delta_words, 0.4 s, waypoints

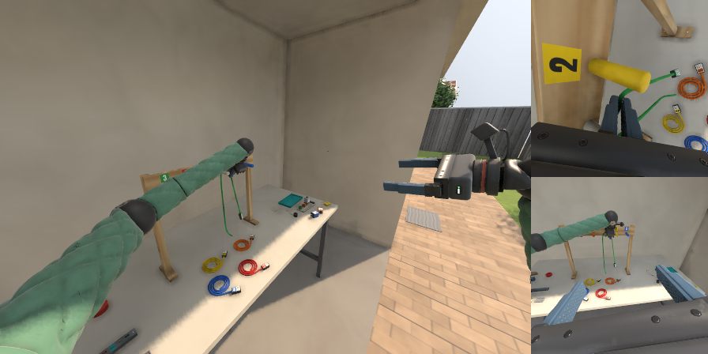R 327 139 415, -62 22 75, 70 -27 66, 110. L -193 307 922, -45 79 42, 57 62 -54, 7. Camera 1535, 0 33 94, 100 0 0

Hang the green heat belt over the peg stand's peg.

R right 1 away 1 tipaway 0 L right 1 down 13 tipaway 0 close 7
